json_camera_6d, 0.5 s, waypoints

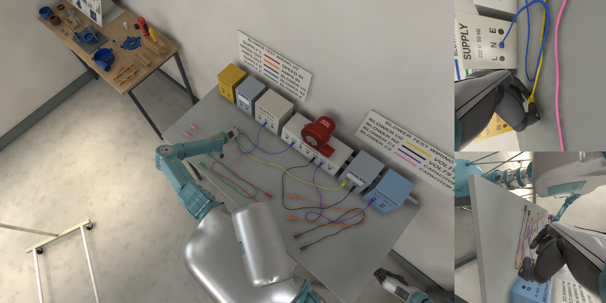R 630 471 1060, 29 -25 92, -94 -26 22, 13, tips 17 27 106, 18 66 108, 7 44 74. L 10 -110 1545, -19 -20 96, -90 43 -9, 2, tips 18 -34 106, 18 -59 107, 7 -44 73. Base. Camera 1358, -11 -41 -91
{"right": {"position": [0.630, 0.471, 1.060], "rotation": [-0.181, 0.934, 0.309, -0.941, -0.256, 0.222], "gripper": 0.013, "thumb": [0.017, 0.027, 0.106], "index": [0.018, 0.066, 0.108], "middle": [0.007, 0.044, 0.074]}, "left": {"position": [0.010, -0.110, 1.545], "rotation": [0.391, 0.882, 0.264, -0.900, 0.427, -0.092], "gripper": 0.002, "thumb": [0.018, -0.034, 0.106], "index": [0.018, -0.059, 0.107], "middle": [0.007, -0.044, 0.073]}, "base": [0.000, 0.000, 0.000]}

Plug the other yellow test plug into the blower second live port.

{"right": {"position": [0.630, 0.471, 1.060], "rotation": [-0.181, 0.934, 0.309, -0.941, -0.256, 0.222], "gripper": 0.013, "thumb": [0.017, 0.027, 0.106], "index": [0.017, 0.067, 0.108], "middle": [0.007, 0.044, 0.074]}, "left": {"position": [0.009, -0.123, 1.504], "rotation": [0.369, 0.893, 0.258, -0.913, 0.400, -0.076], "gripper": 0.000, "thumb": [0.020, -0.047, 0.099], "index": [0.021, -0.045, 0.100], "middle": [0.007, -0.044, 0.068]}, "base": [0.000, 0.000, 0.000]}
